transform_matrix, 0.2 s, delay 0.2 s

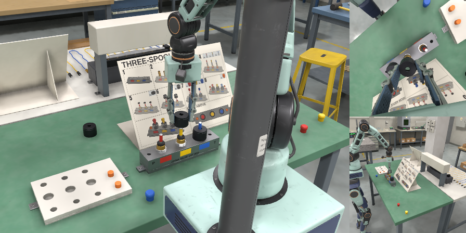R 419 -82 157, 1 -1 -100, 35 94 -1, 44. Base. Camera -368 431 695, 73 -46 -50, -52 -86 2
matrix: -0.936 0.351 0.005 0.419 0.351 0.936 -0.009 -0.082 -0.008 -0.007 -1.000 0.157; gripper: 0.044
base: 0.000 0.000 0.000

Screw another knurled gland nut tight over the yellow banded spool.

matrix: -0.937 0.350 0.004 0.418 0.350 0.937 -0.009 -0.083 -0.007 -0.007 -1.000 0.138; gripper: 0.035
